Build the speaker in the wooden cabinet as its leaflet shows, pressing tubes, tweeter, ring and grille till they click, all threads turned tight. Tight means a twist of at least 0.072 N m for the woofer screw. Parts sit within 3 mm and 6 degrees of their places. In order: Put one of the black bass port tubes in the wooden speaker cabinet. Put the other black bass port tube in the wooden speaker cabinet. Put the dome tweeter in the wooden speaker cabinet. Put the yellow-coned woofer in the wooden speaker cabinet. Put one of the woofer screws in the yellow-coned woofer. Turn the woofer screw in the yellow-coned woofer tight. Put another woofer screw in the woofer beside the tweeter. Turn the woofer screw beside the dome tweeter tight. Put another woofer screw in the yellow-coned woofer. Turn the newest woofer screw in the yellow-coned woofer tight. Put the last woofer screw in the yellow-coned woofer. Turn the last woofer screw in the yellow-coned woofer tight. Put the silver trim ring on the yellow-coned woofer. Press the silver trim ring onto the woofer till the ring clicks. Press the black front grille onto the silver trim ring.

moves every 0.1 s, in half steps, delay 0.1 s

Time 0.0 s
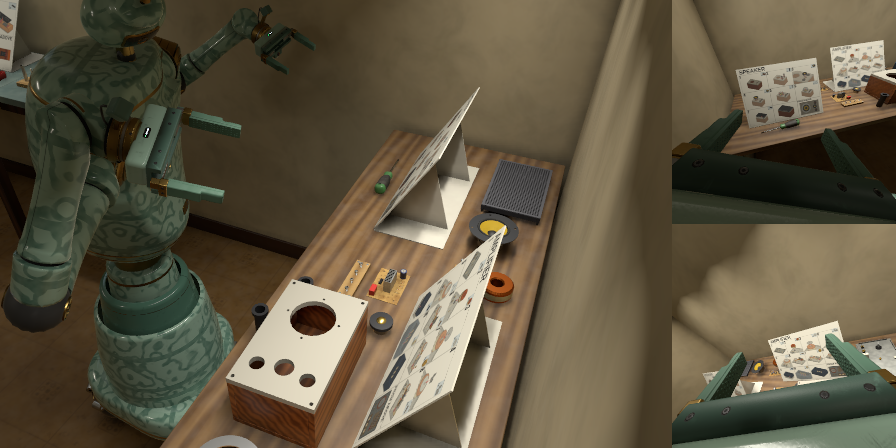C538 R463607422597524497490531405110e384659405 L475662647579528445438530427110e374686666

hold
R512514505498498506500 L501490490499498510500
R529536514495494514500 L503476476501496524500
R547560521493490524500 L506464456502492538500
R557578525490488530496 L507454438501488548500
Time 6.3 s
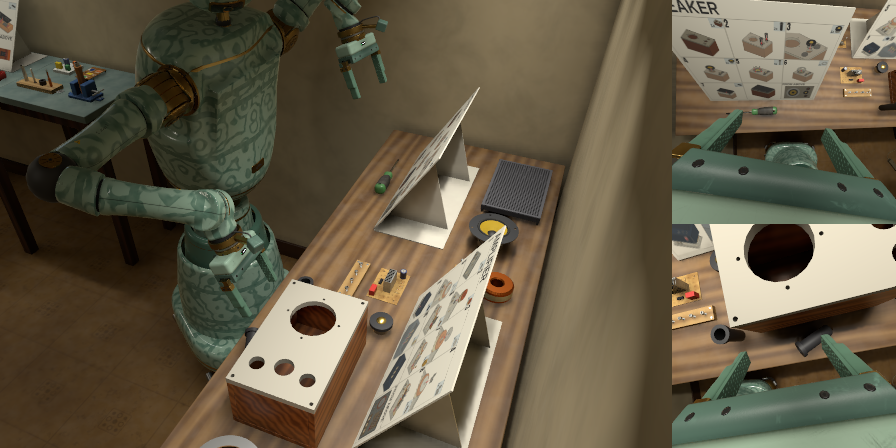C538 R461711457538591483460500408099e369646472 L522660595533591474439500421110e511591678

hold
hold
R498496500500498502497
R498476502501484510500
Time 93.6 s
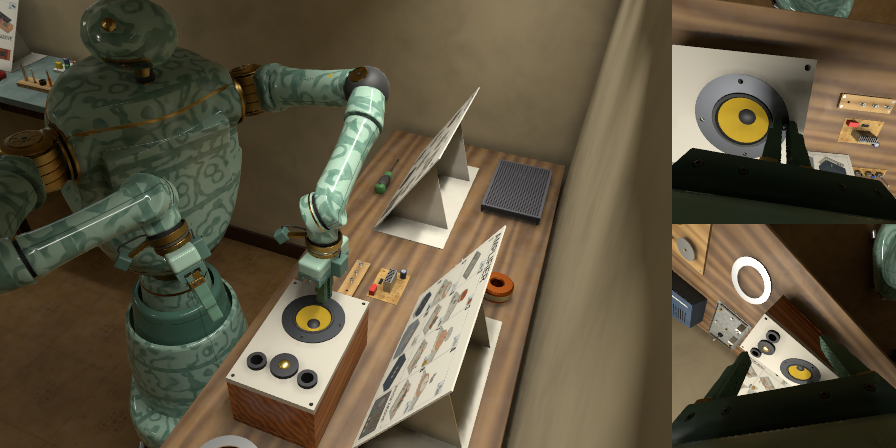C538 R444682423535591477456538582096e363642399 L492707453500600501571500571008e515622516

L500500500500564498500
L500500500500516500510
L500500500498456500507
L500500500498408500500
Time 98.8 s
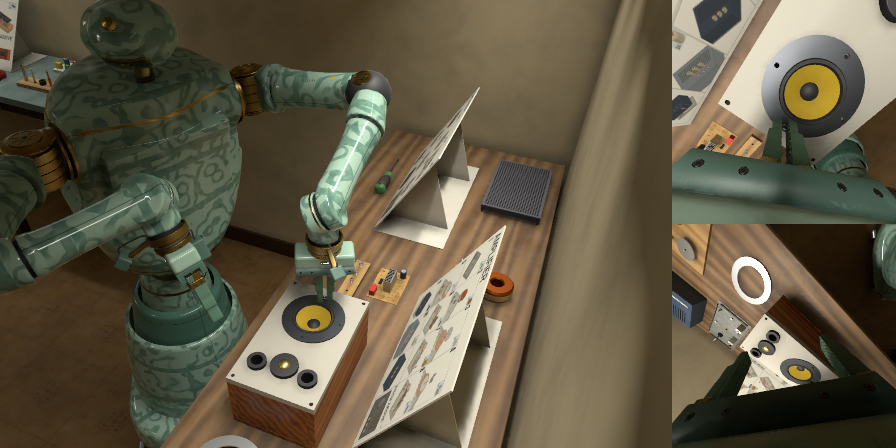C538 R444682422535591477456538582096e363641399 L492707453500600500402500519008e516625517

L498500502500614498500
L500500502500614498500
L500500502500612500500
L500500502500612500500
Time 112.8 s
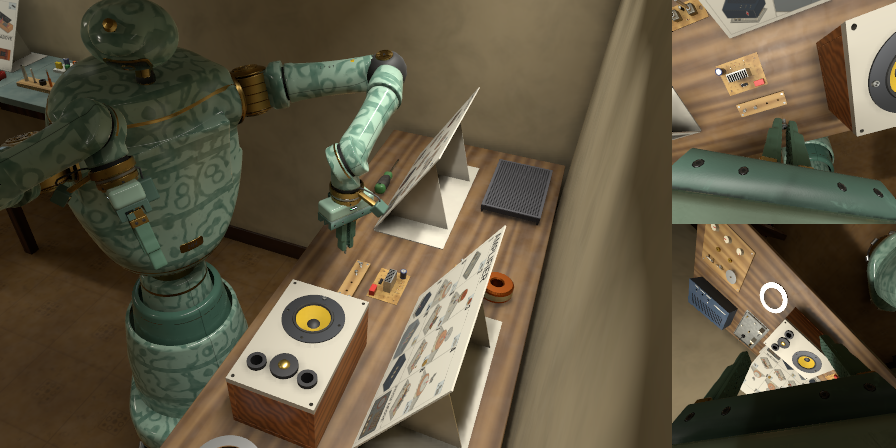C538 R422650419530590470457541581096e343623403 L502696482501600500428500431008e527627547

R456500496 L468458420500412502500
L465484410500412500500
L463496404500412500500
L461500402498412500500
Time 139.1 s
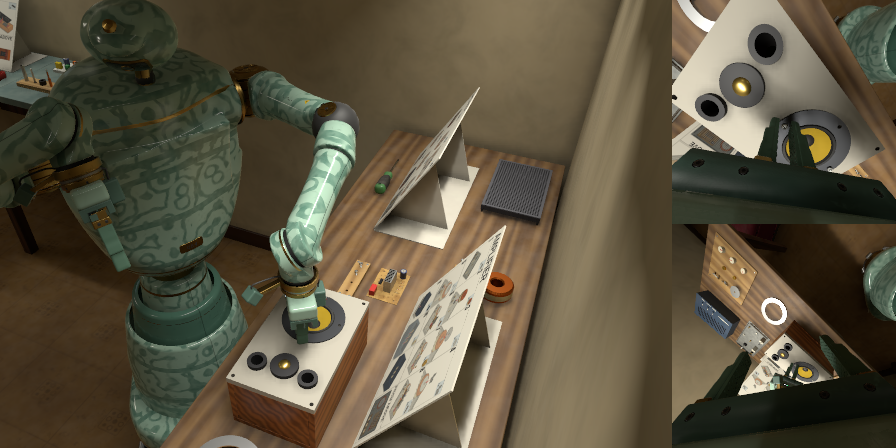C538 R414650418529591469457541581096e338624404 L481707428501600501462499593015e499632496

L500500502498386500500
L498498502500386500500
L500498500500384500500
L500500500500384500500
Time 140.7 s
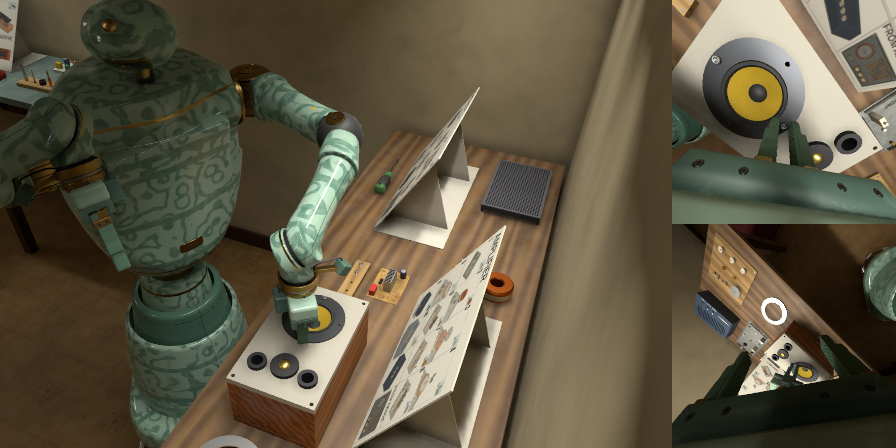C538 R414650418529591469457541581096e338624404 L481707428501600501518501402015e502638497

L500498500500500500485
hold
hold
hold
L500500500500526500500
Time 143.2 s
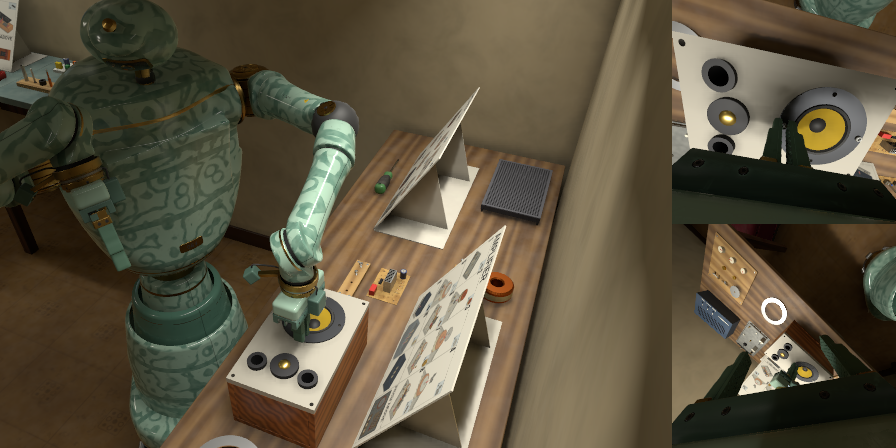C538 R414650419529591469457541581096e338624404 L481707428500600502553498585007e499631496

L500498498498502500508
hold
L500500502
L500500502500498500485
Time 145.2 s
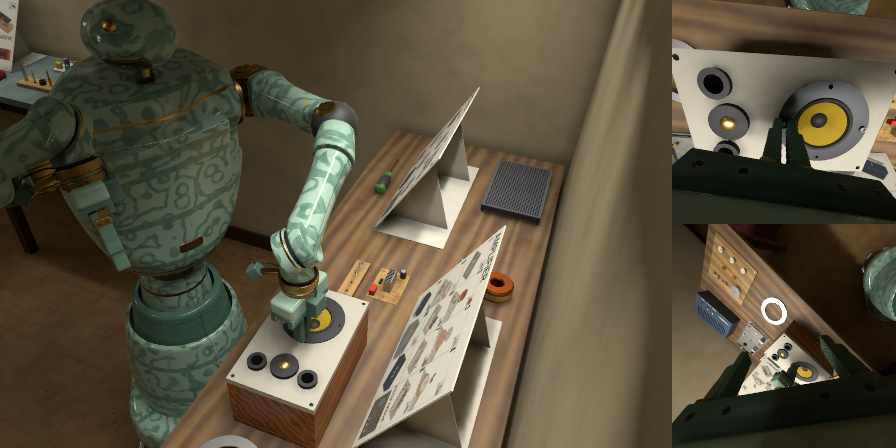C538 R414650418529591469457541581096e338624404 L481707428500600501557499582018e499631496

L498498502
L500488508500496500500
L507462520500486500500
L516446541498470500500
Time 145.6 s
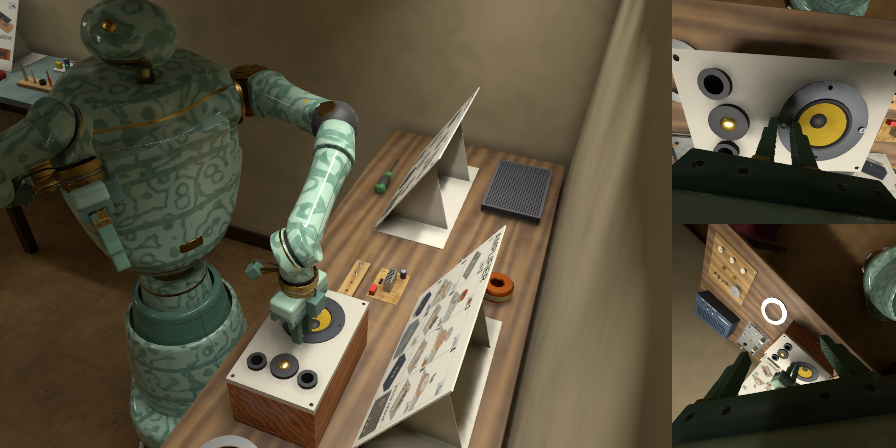C538 R414650418529591469457541581096e338624404 L481705429500600502554498584018e501629498

L528448574498448502500
L537458598500430502500
L538468606502424502500
L540478608502422502500
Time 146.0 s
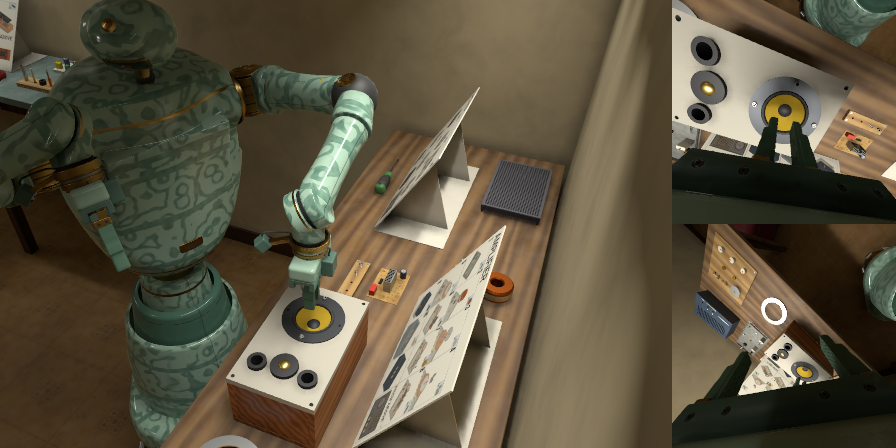C538 R414650418529591469457541581096e338624404 L488695446500600500515500599018e514620516

L542490610502422502500
L542498612502424502500
L542504612502422502500
L540516606502422500500
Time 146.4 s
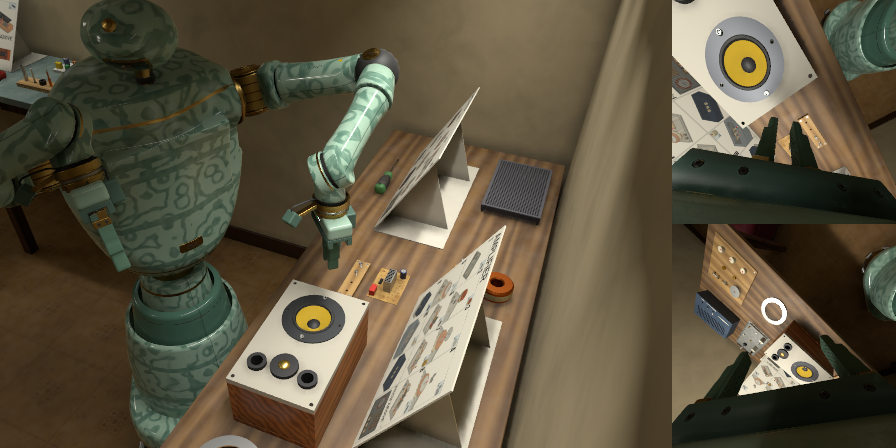C538 R414650418529591470457541581096e338624404 L498693470499600499458500591018e524620540

L537546596502422500500
L533570588502422500500
L532582582502422500500
L528586576502422500500
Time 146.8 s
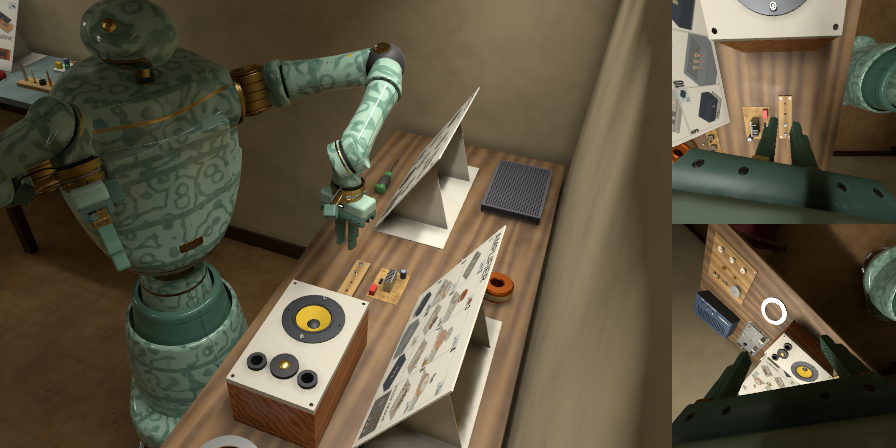C538 R414650418529591470457541581096e338624404 L506704490500600499414500551018e528629560

L524592567502422500500
L519592551502432500500
L511586527500454500500
L504568508500474498500
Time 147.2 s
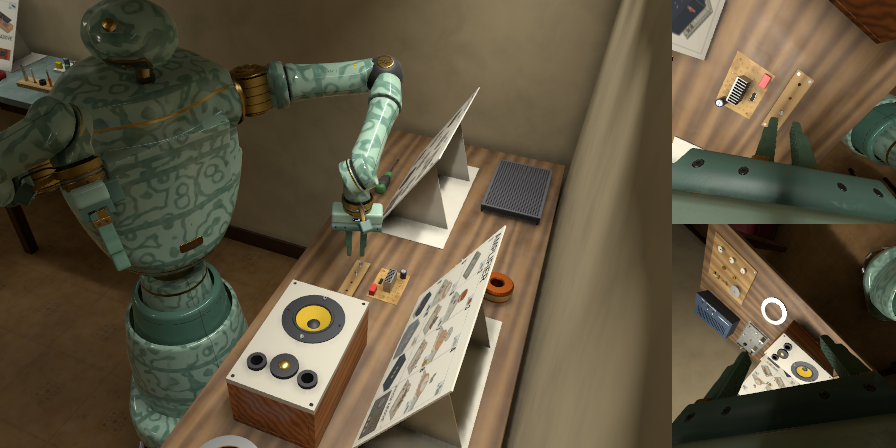C538 R414650419529591469457541581096e338624404 L511724502499600500400499500018e528641568

L500534500
hold
hold
hold
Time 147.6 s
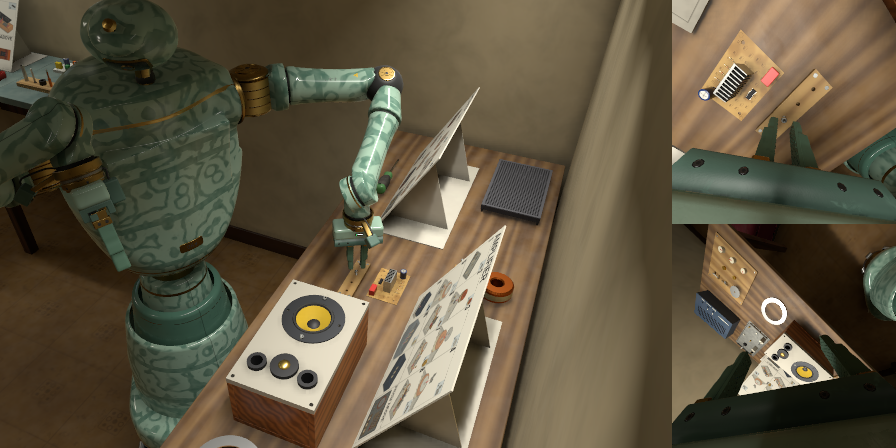C538 R414650418529591469457541581096e338624404 L511730503500600500400500493018e528643566

hold
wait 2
L500510500e500498492
L500520498
L500520498
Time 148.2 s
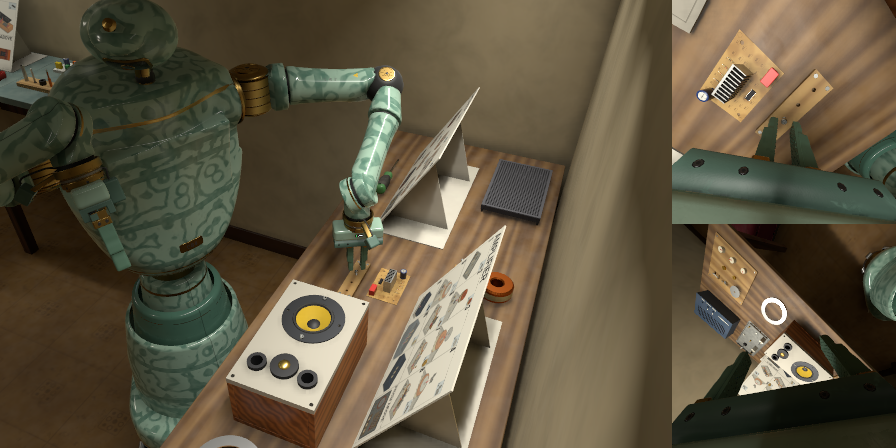C538 R414650418529591469457541581096e338624404 L511733502500600500400500493018e528643565

L500514500
L500508502
hold
hold
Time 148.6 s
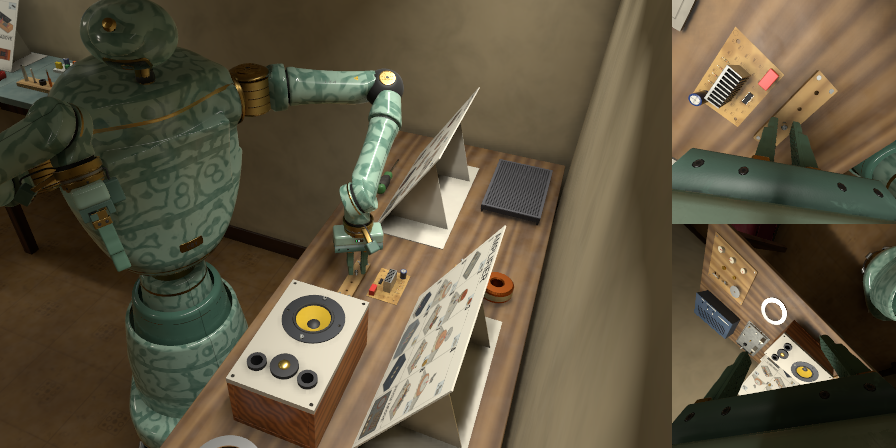C538 R414650418529591469457541581096e338624404 L511735502500600500400500493018e528644564

L500498500500498500482
hold
hold
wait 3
L498466502500494500500
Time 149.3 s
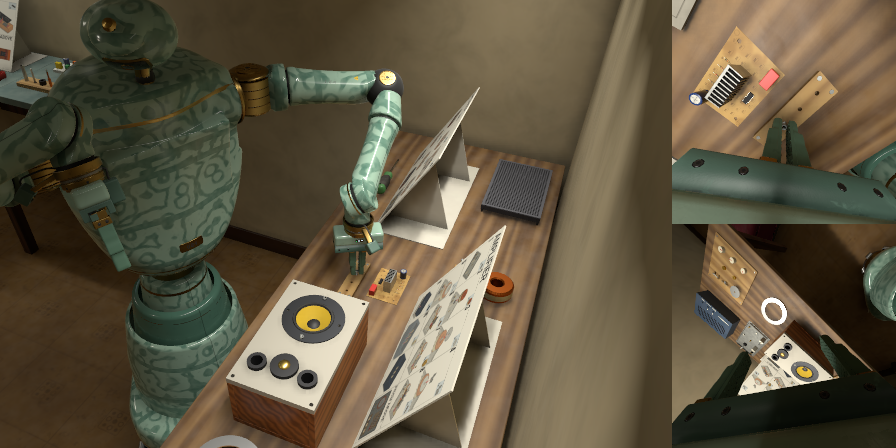C538 R414650418529591469457541581096e338624404 L511735502500600500400500492008e528644564

L498430500500480502500
L498410500500452502500
L496402494500426502500
L492408468500412502500
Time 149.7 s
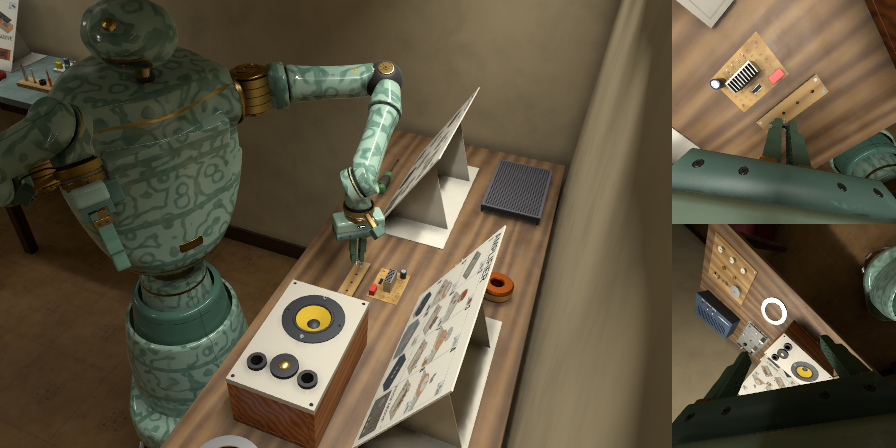C538 R414650418529591469457541581096e338624404 L511719502500600499406499466008e528638570

L487422441502410502500e505470448
L486430425502410500500
L486434417500410500500
L485450413500410502500
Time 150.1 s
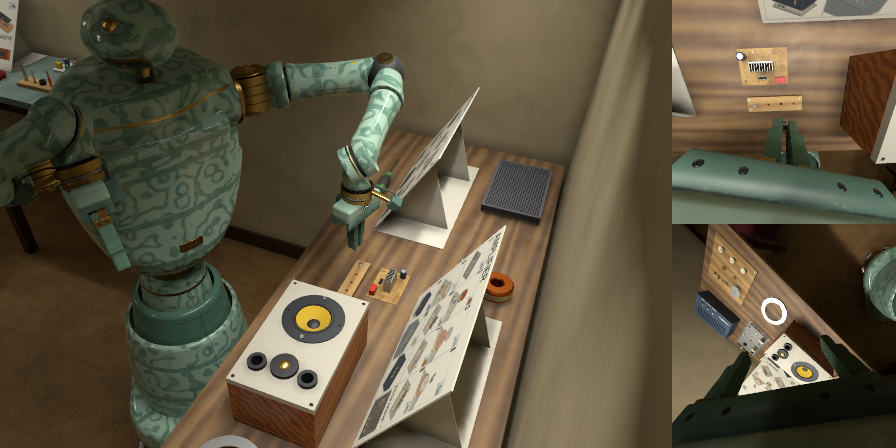C538 R414650418529591469457541581096e338624404 L508703489500600500448500414008e528633556

L483468407500410502500
L481486401500412500500
L481496399498412500500
L481500399498410500500
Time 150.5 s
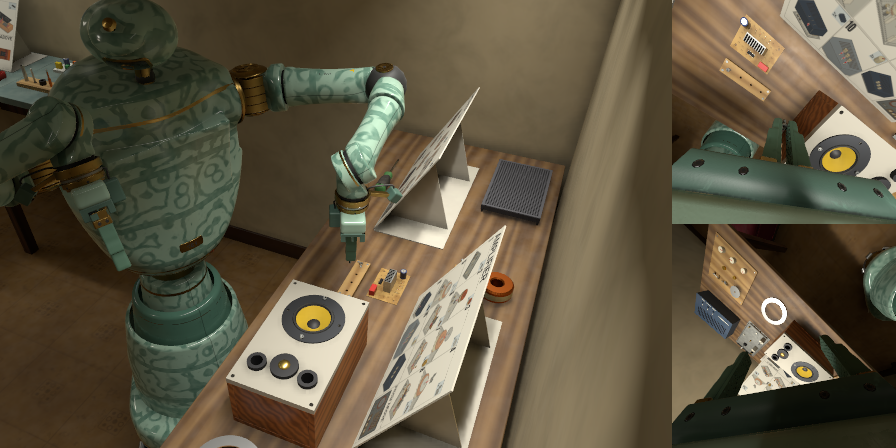C538 R414650418529591469457541581096e338624404 L504697468499600501514501401008e525634535

L483498397498410500500
L483498397498412498500
L483502401498414498500
L486516419498430500500
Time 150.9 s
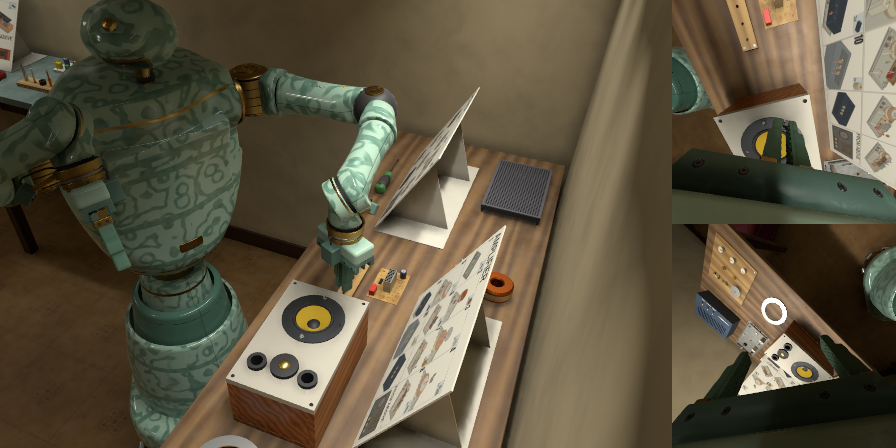C538 R414650418529591469457541581096e338624404 L500697445500600501574501432008e516637514

L491528443498450500500
L497520472498474498500
L502506492498492498500
hold
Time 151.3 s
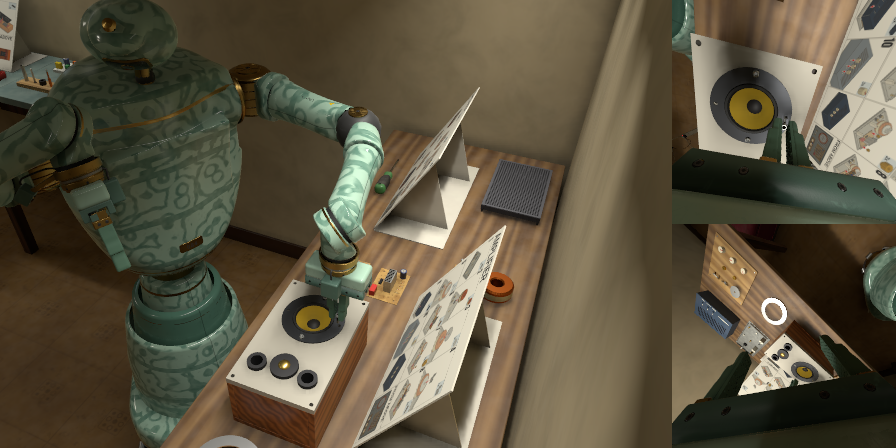C538 R414650418529591469457541581096e338624404 L498701434500600500591500459008e511641507

hold
hold
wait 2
L500502502
L502506502502500500500
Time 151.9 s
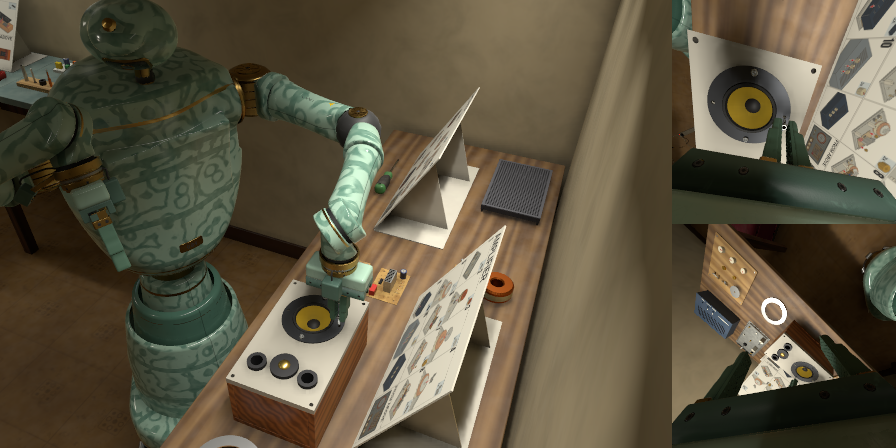C538 R414650418529591469457541581096e338624404 L498701434500600500591500459008e511641507

L502508502
L502506502
L500504502
L500504500
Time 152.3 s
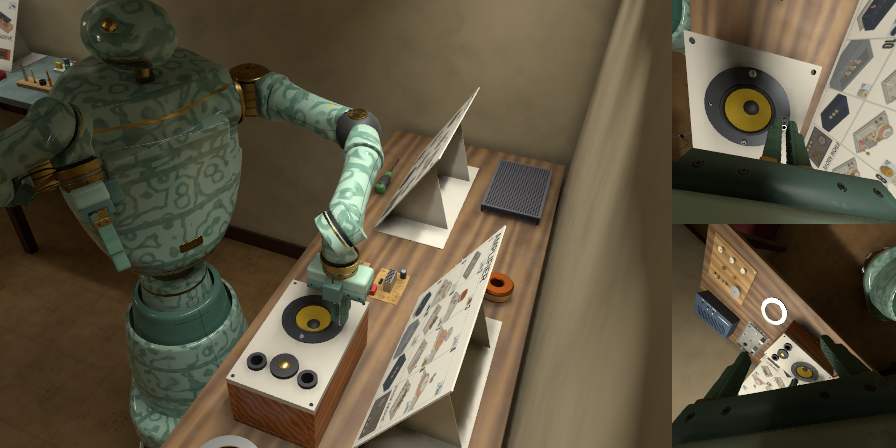C538 R414650418529591469457541581096e338624404 L499702435500600501591500459008e511642507

hold
L500502500
L500502502
L500502502
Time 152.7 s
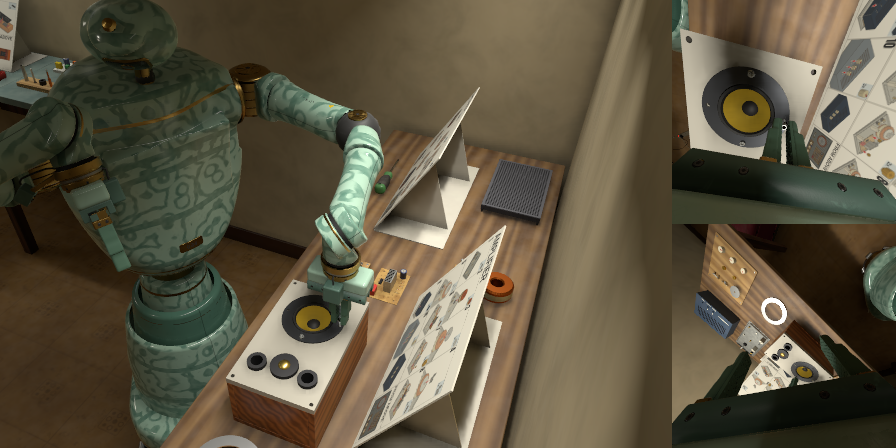C538 R414650418529591469457541581096e338624404 L499703435500600501591500459008e511642507

L500506502
L500510502
L500500500
hold
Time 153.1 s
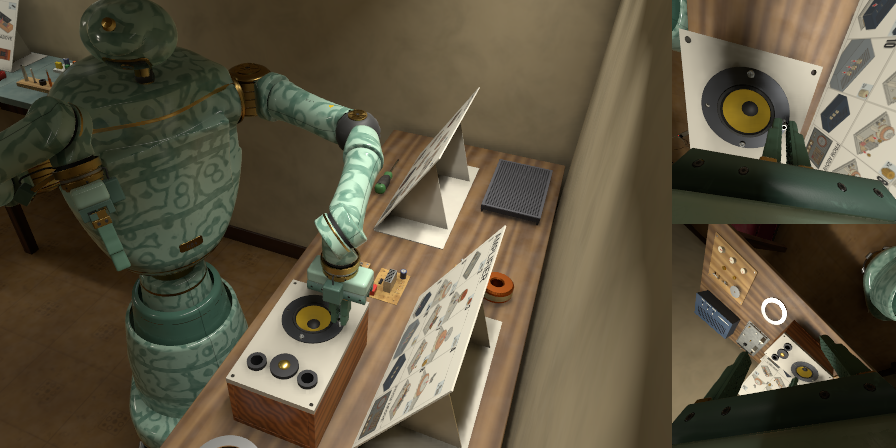C538 R414650419529591469457541581096e338624404 L499703435500600500591500459008e511642507

L500500502
hold
hold
hold
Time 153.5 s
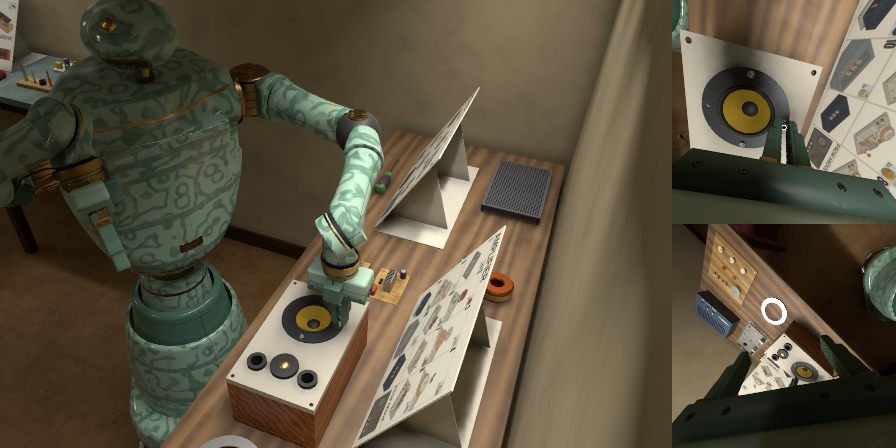C538 R414650419529591469457541581096e338624404 L499703435500600501591500459008e511642507

hold
hold
L500502500
L500504500
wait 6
L498504500
hold
L498504502
L500504504
L500504504500500500500
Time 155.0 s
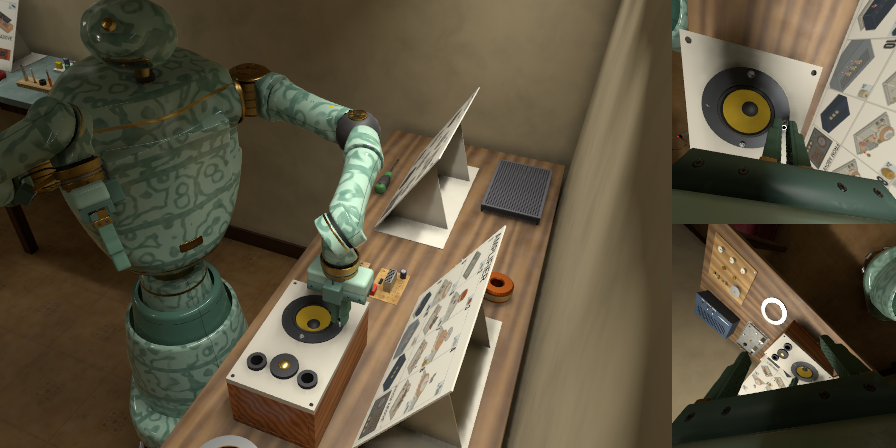C538 R414650418529591469457541581096e338624404 L499703435500600500591500459008e511642507

L502504502
hold
L502500502
L502502502
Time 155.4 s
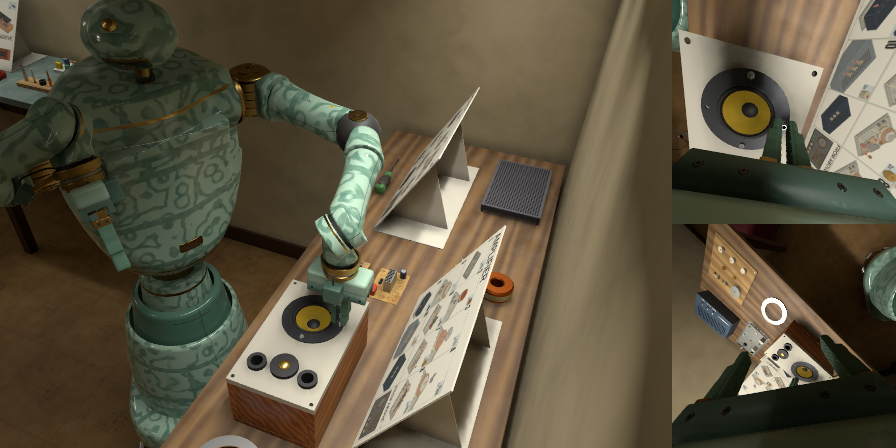C538 R414650418529591469457541581096e338624404 L499704435500600500591500459008e511642507

L500502502
L500504502
hold
L500502502
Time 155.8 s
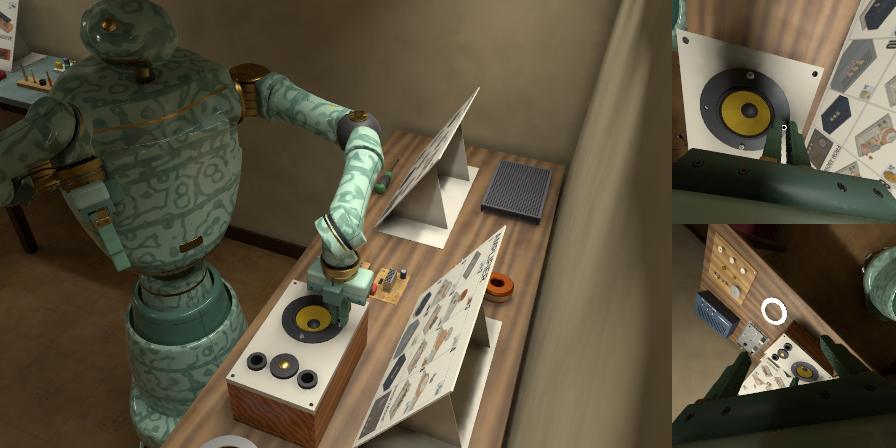C538 R414650418529591469457541581096e338624404 L499705435500600500591500459008e511643507

L500502502500500502500
L500504500
hold
L498502502
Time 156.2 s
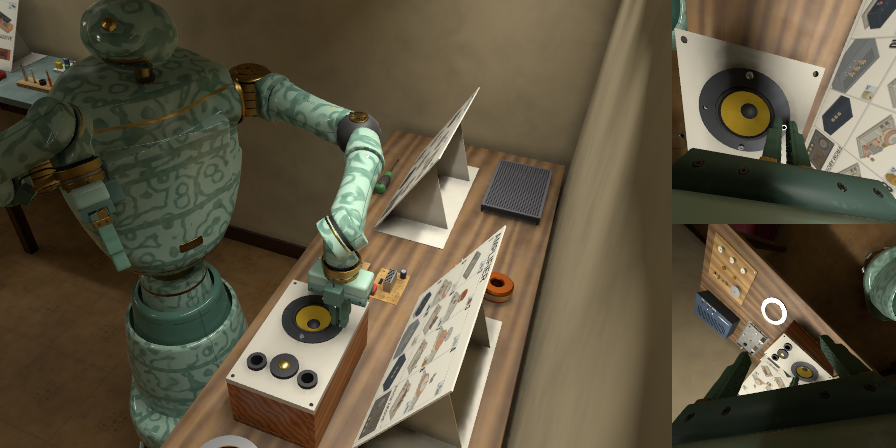C538 R414650418529591469457541581096e338624404 L499705435499600500591501459008e511643507

L498504502
L500504500
L500504500
L500504502
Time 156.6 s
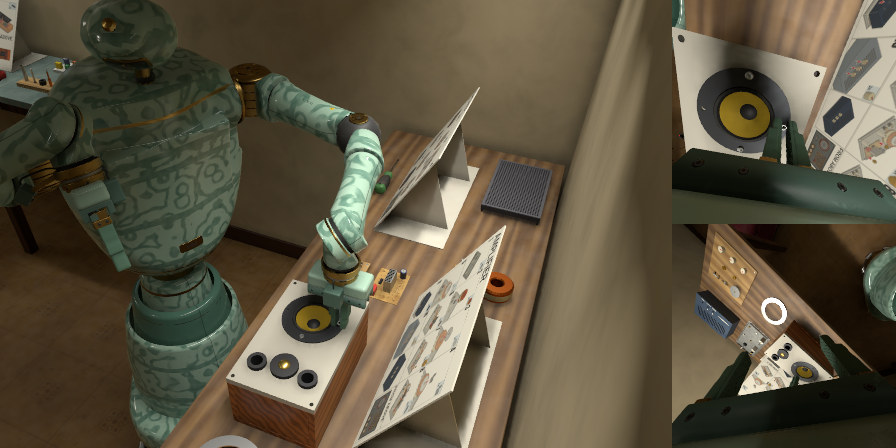C538 R414650418529591469457541581096e338624404 L499706435499600500591501459008e511644507

L500506502
hold
L500508500
L500506500
hold
L500504502
hold
L500500500
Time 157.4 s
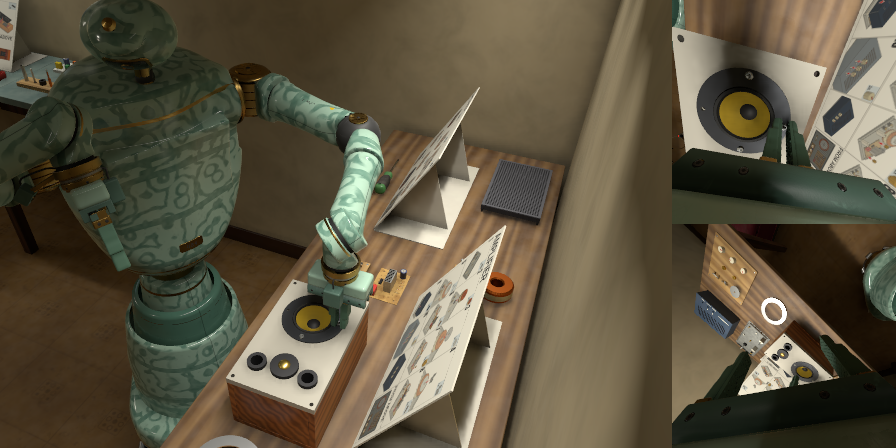C538 R414650418529591469457541581096e338624404 L499706435499600500591501459008e511644507

hold
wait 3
L500500500500548500500
L500500500498596500500
L500500500498612500500
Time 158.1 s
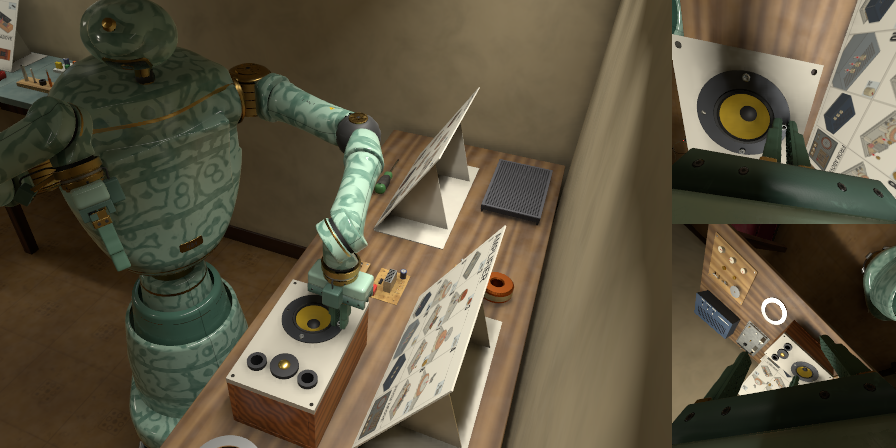C538 R414650418529591469457541581096e338624404 L499706435499600500578501437008e511643507

L500500500498614498500
L498500500498614498500
L498500500498614498500
L498498500500614500500
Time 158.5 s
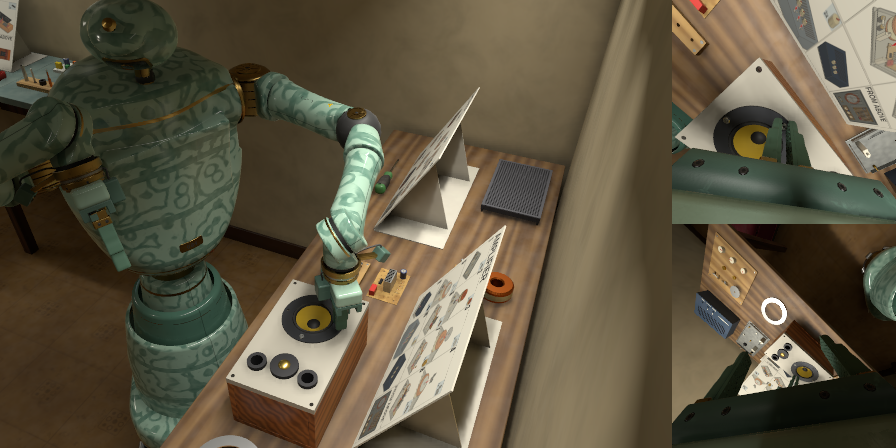C538 R414650418529591469457541581096e338624404 L499706435499600500502500400008e511640507

L498498500500614500500
L498498500498614500500
L498498500498614500500
L498498500498614498500
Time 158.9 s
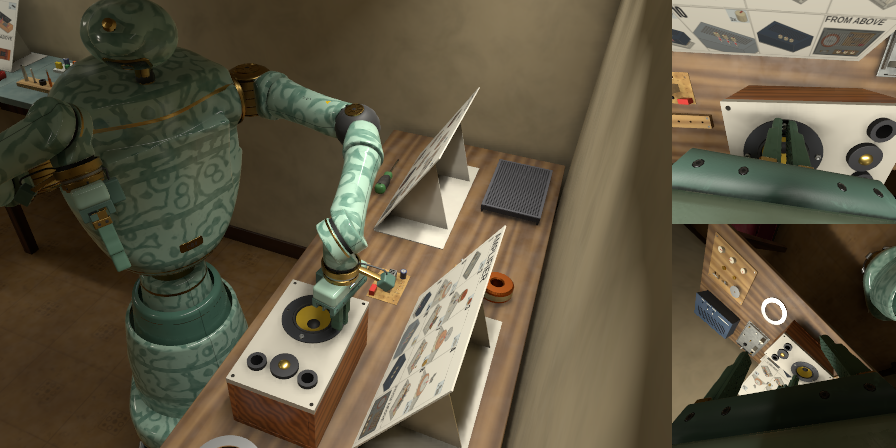C538 R414650418529591469457541581096e338624404 L499706435499600500425500434008e510637506

L498498500498614498500
L498498500498614500500
L498498500500614500500
L498498500500614500500
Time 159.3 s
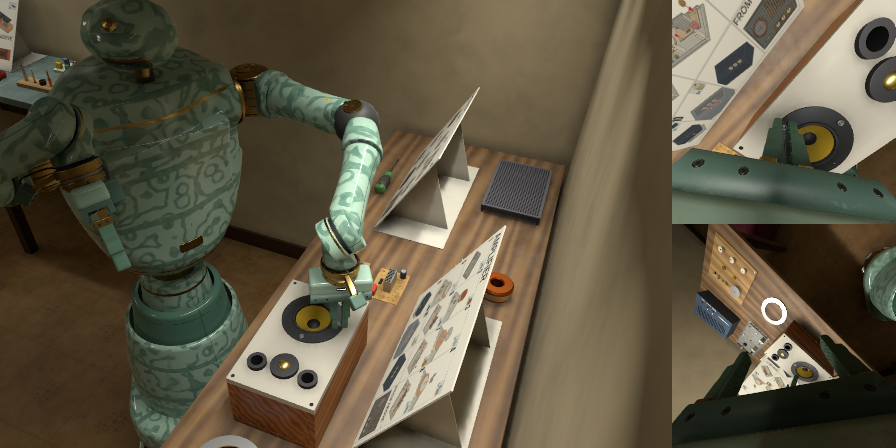C538 R414650418529591469457541581096e338624404 L499706435499600500401499515008e510635506

L498498500498614500500
L498498500498614500500
L498498500498614500500
L500498500498612500500
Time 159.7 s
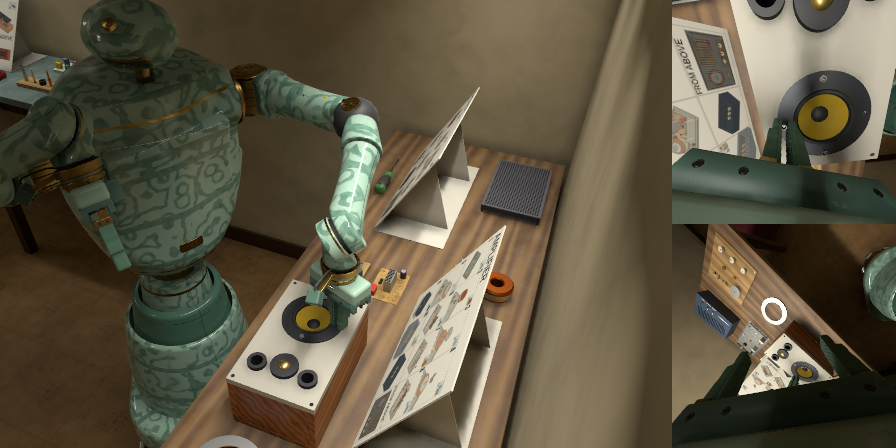C538 R414650418529591469457541581096e338624404 L499706435499600500448499586008e509634506

L500498500498614498500
L500498500498614498500
L500498500498614498500
L500498500498614500500
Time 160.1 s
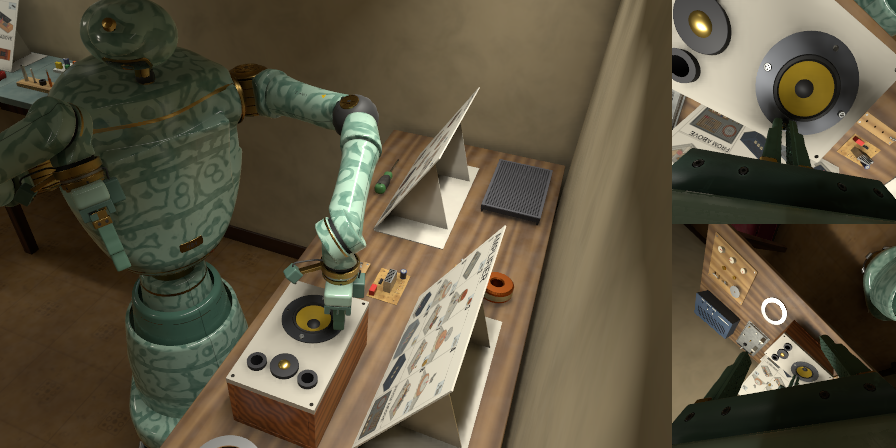C538 R414650418529591469457541581096e338624404 L499707435499600500532500595008e509632506

L500498500500606500500
L500498498500566498500
L500498498500514498510
L500498498500454500507
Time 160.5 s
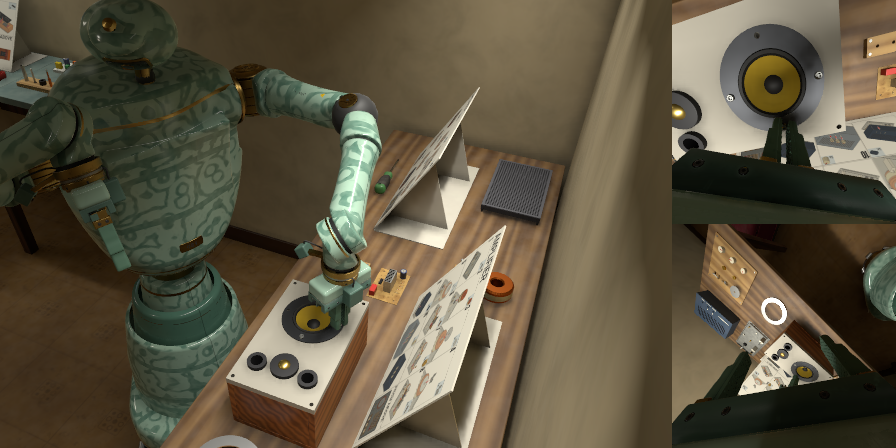C538 R414650419529591469457541581096e338624404 L499707435499600501581500559008e509632505

L500498500500406500500
L500500502500386500500
L498500502500382502500
L498500500500382502500
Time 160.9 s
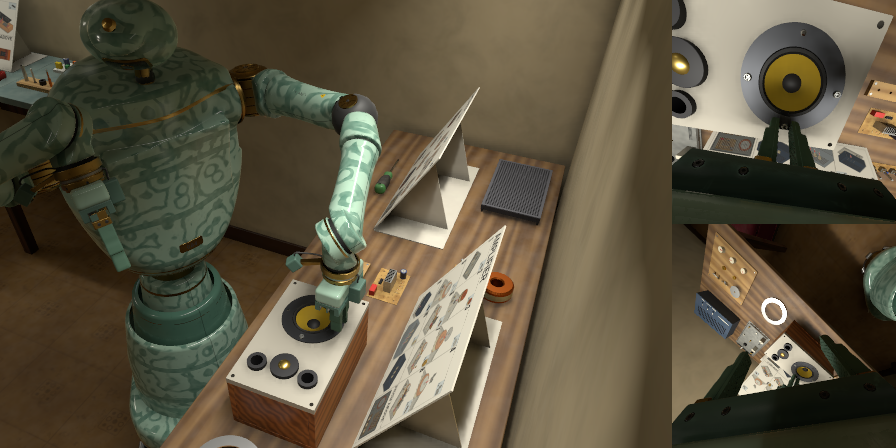C538 R414650418529591469457541581096e338624404 L499706435499600500524500597015e509633505

L500500500500382500500
L500500502502384500500
L500500502502384502500
L500500500500384500500
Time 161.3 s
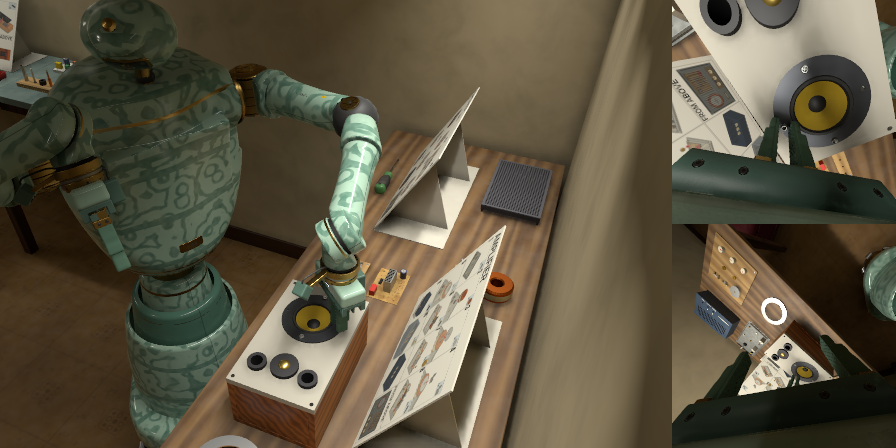C538 R414650418529591469457541581096e338624404 L499707435499600501439499580015e509634505

L500498500500382500500
L500498502500382500500
L500500502500384500500
L500500502500384502500
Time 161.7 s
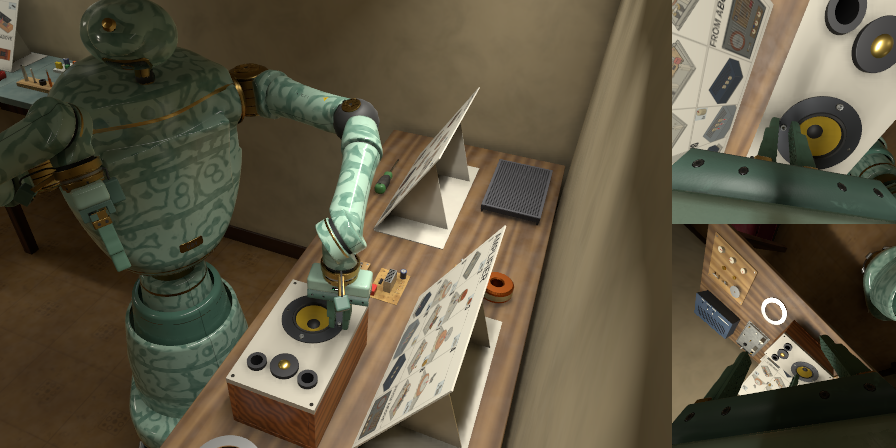C538 R414650418529591469457541581096e338624404 L499707435499600500400499502015e510635506

L500500502502384502500
L500500500502384500500
L498500500502382500500
L498500502500382500500e504518502
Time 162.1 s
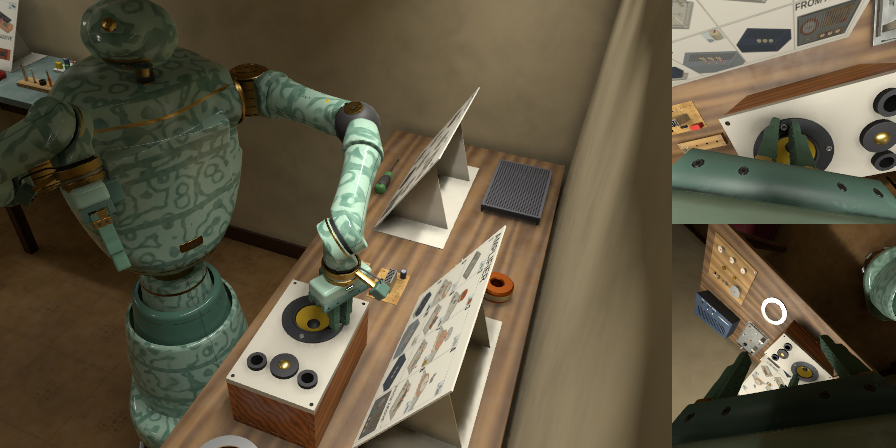C538 R414650418529591469457541581096e338624404 L499707435499600500435500424015e510638506

L500500502500384500500
L500498502500384500500
L500500502502384500500
L500500500502384500500
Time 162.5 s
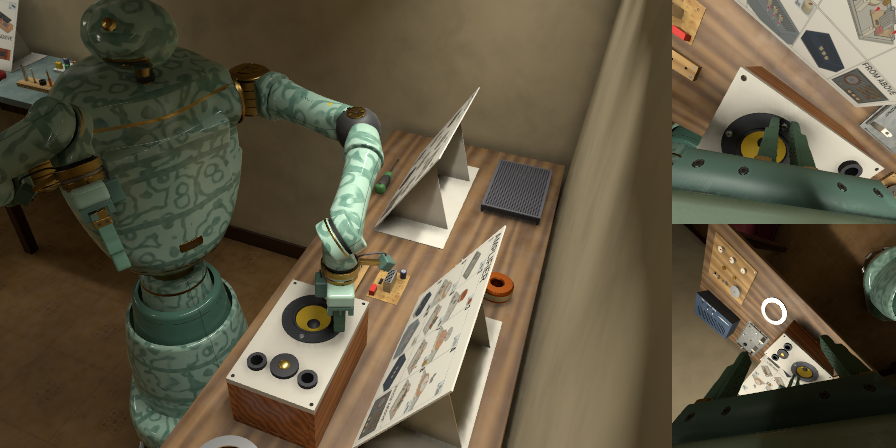C538 R414650418529591469457541581096e338624404 L499707435499600500519500402015e511641507

L500500500500384502500
L500500502500382500500
L500500502502382500500
L498500502502384502500
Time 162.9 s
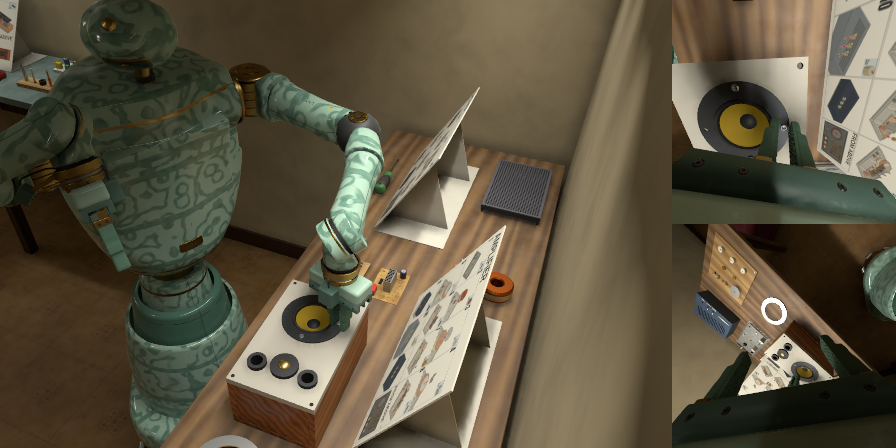C538 R414650418529591469457541581096e338624404 L499707435500600500589500454015e511644507

L500500502500392500500
L500504502500432500500
L500506502
L498508502
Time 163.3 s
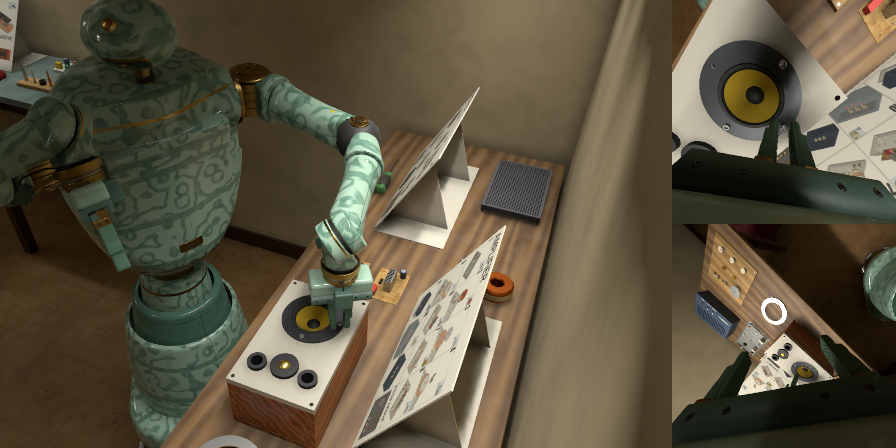C538 R414650418529591469457541581096e338624404 L499707435499600500599501516015e511646507

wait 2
L498504502
L498500502500500500485
L498498502
hold
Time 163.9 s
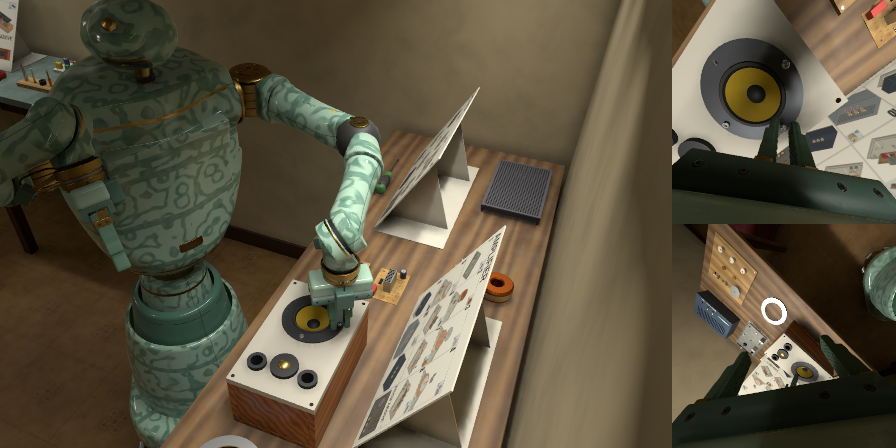C538 R414650418529591469457541581096e338624404 L499707435500600500599500516008e511646507

L500498502500502502500
L500498502500510502500
L500498502500550500500
L500498502500594500500
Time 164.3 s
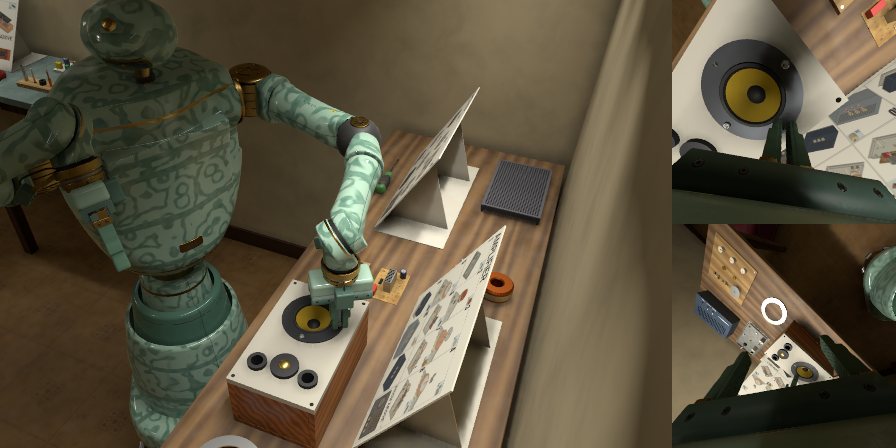C538 R414650418529591469457541581096e338624404 L499707435499600500600501508008e511645507

L498498500500614500500
L498498500498616498500
L498498500498616498500
L498498500498616500500
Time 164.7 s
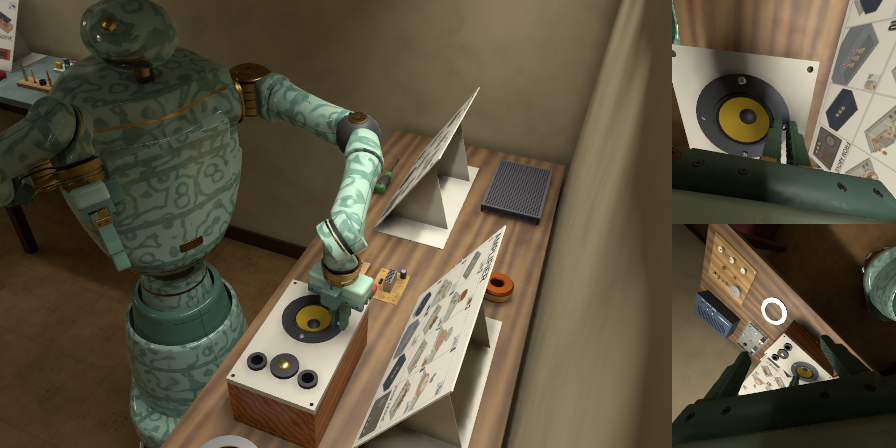C538 R414650418529591469457541581096e338624404 L499707435499600500572501430008e511642507

L498498500498618500500
L498498500498618498500
L498498500498616498500
L498498500498616500500
